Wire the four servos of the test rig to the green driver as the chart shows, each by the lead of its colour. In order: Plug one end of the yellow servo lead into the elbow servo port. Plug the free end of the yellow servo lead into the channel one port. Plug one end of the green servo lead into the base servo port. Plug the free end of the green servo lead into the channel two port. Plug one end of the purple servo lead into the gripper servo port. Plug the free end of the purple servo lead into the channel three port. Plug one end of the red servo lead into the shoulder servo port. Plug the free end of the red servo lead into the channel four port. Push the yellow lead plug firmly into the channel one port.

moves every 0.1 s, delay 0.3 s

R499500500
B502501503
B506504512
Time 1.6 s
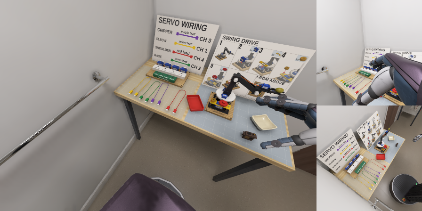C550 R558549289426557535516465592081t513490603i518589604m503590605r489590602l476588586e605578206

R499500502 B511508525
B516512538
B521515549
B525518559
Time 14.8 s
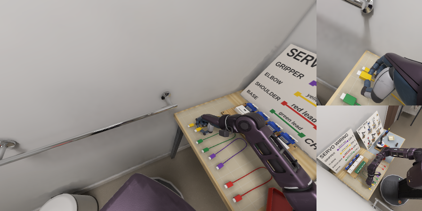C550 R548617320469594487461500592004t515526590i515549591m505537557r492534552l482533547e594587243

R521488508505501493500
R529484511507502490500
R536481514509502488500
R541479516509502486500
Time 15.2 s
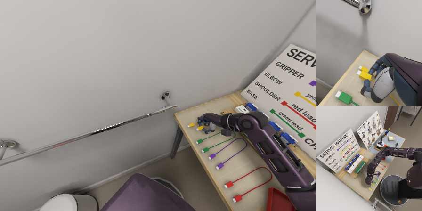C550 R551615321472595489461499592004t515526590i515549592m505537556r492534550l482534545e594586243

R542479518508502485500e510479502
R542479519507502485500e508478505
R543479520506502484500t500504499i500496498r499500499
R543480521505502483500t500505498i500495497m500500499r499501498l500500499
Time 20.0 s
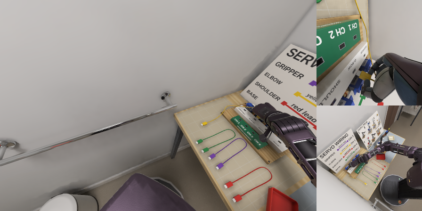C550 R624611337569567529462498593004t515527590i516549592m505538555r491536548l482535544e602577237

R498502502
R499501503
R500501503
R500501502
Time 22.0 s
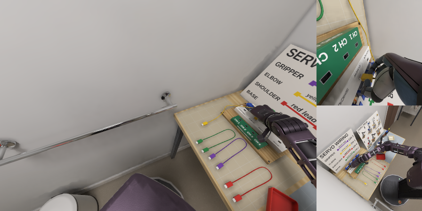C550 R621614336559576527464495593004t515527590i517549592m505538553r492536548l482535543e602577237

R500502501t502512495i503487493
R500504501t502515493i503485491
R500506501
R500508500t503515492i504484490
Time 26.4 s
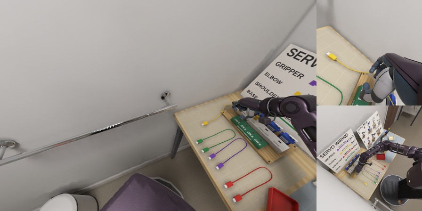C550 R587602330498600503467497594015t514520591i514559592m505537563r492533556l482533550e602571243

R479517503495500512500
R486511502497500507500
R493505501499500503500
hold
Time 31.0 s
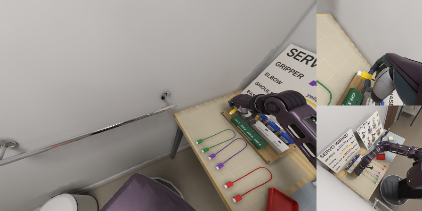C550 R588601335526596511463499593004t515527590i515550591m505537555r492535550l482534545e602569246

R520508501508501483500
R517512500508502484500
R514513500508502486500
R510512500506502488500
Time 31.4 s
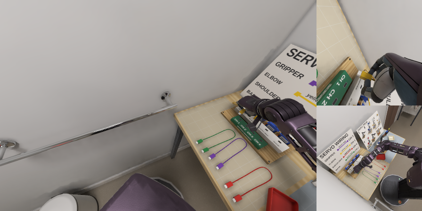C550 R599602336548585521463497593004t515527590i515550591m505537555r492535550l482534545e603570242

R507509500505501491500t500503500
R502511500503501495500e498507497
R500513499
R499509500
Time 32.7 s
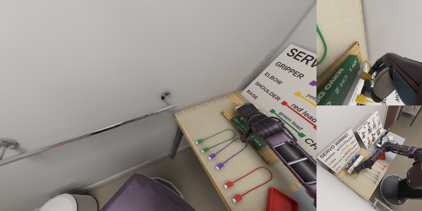C550 R606612336564570530463493593004t514527590i515550591m505537555r492535550l482534545e601579236

R501501503
hold
R500501500
R499501499
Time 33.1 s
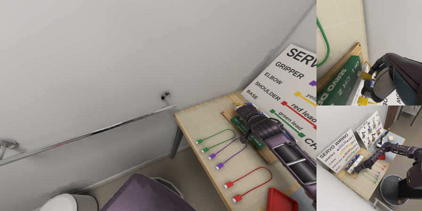C550 R606613337564570532462493592004t514527590i515550591m505537555r492535550l482534545e601579237

R498502499
R498503499
R497502498t502504498i501496498r499501499
R496502498499500501500t502505498i501495498m500501499l500500499
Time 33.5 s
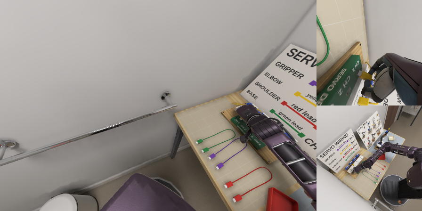C550 R606614337564570532462493592004t514527590i515550591m505537555r492535550l482534545e601579237

R494501498499500502500i501494498m500501498r500501498
R493501498499500503500t502506497i501494497l500500499
R493502497498500505500t502507497i501493496
R494502498497499506500m500500499l500501499
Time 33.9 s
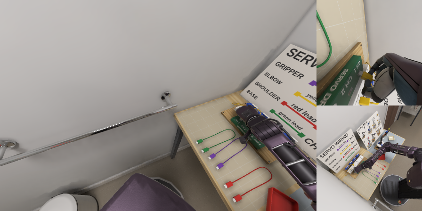C550 R606614336564570532462493592004t514527590i515550591m505537555r491535549l482535545e601580236

R496502499498499505500
R497502499499500502500i502492496
hold
hold
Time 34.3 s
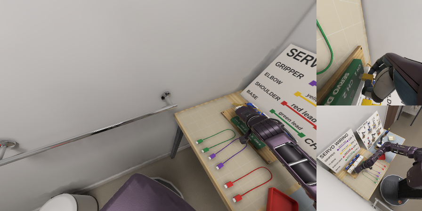C550 R604614335559575530462493592004t514527590i515550591m505538553r492536548l482535543e602579236

hold
R499503500t502511495i501488494
R500505501t503514493i502486492
R500507501t503515493
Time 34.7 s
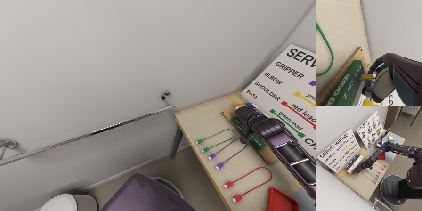C550 R603614335558576529462493592004t514527590i516550591m505538553r492536547l482535543e602579236

R499508501i503485491
R499508500
R500508500
R500508500
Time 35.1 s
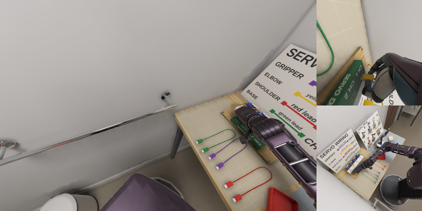C550 R604615336558576530462493592004t513528590i515550592m505538553r492536547l482535543e602579237

hold
hold
hold
hold
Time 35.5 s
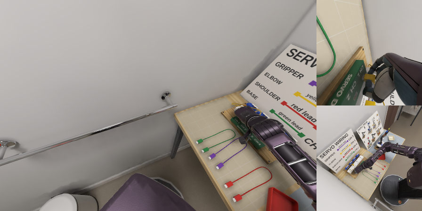C550 R604616336558576530462493592003t512528589i516550592m505538553r492536547l482535543e601580237

R499506500
R499507499
R499508499
hold
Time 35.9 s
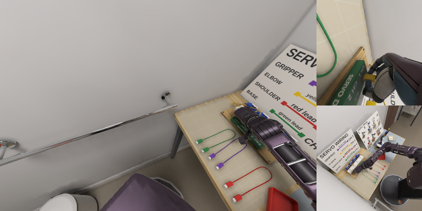C550 R604617336558576530462493592003t512528589i516550592m505538553r492536547l482535543e601580237

R499508500
hold
hold
R499502500
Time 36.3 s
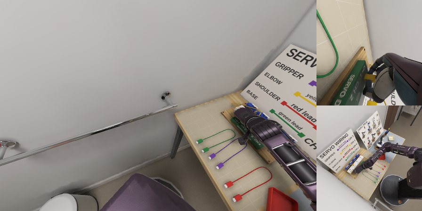C550 R603617335558576530462492592003t512528590i516550592m505538553r492536547l482535543e601580237

R498498500
R498497500
R498496500
Rt503511495i501488493r499501499
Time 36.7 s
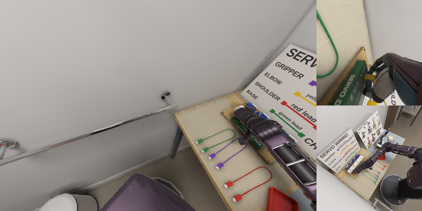C550 R603617335558576530462493592003t512528590i516550592m505538553r492536547l482535543e601580236

Rt502510496i501490495
Rt502511494i499489493
Rt502513493i497488492
Rt502512494i500488493
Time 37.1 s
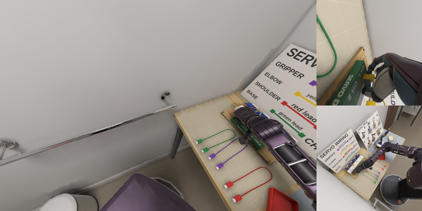C550 R603616335558576529462493592003t514528590i521549592m505538553r491536547l482535543e601580236

Rt502514493i502487492
Rt502512494i500488493r500499501
Rt501506497i496494496m500499504r501498502l501498502
Rt501500499i498502498m500499507r500499504l501498505
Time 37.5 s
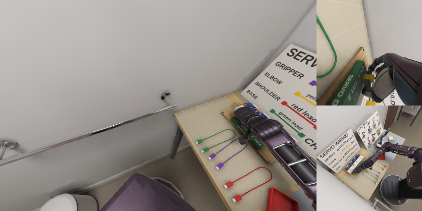C550 R603616335558576529462493592003t514528590i520549593m505538553r491537547l481536543e601580236

Rt501498500i499505499m500501507r500499505l501498506
Rt501498500i499505499m500500505
Rt501498500i499504500m500500505l500500503
R498497499i500501500r500500502
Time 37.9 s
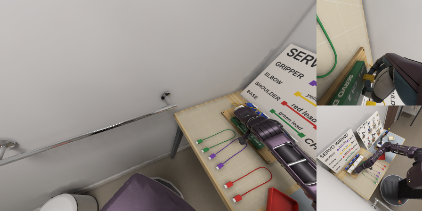C550 R603616335558576529462493592004t514527590i515550592m506536558r491535550l482533546e601580236

R496492499m499500503l500500501
R493486497t499495500i499504500r500500502
R490481496499500502500m499500500
R487480494498500504500m500500499
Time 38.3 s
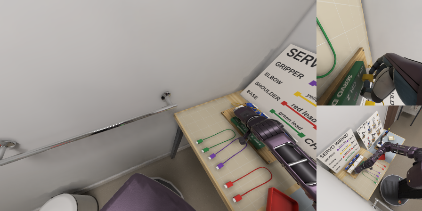C550 R602615335558576529462493592008t515525590i515555591m506536563r491534554l482533550e601579236

R483482492496499507500t500499500i500501500r500499501
R481486491494499509500
R480490490493499511500
R482493491494499511500
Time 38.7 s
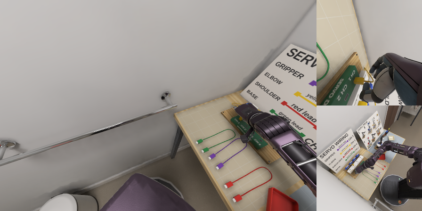C550 R598608333555579528462493592015t514520590i514559592m505536563r491534555l482533550e603577236

R485495492494500510500
R490497495496500507500
hold
hold
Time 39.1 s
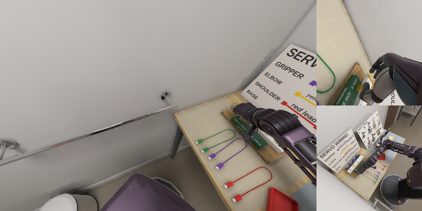C550 R591605328542588521462496592015t514520590i514559592m505536563r492533556l482533550e604573236

R499500500
hold
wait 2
R499497500e501494500
R499491500e501488500
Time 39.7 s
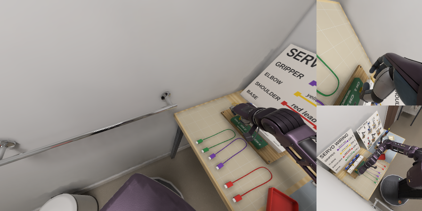C550 R589604327538591519462496593015t514520590i514559592m505536563r492533556l482533550e604572236

R499484500e501482500
R498477500e501478500
R498473500e501476501
R499475500e500478500
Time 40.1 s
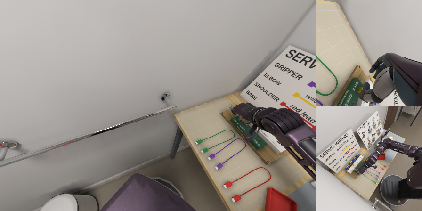C550 R589604327538591519462496593015t514520590i514559592m505536563r492533556l482533550e605572236

R499477500e500479500
R499479500e500480500
R498480500e500480500
R498482500e499480500
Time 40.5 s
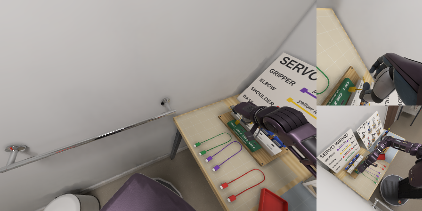C550 R589603327538591519462496593015t514520590i514559592m505536563r492533556l482533550e605572236

R498487500e499483499
hold
R499499500
hold
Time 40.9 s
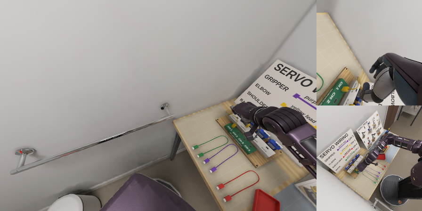C550 R589603327538591519462496593015t514520590i514559592m505536563r492533556l482533550e605572236

hold
hold
R496504495498500503500
R492509490497500506500
R489515485496499510500
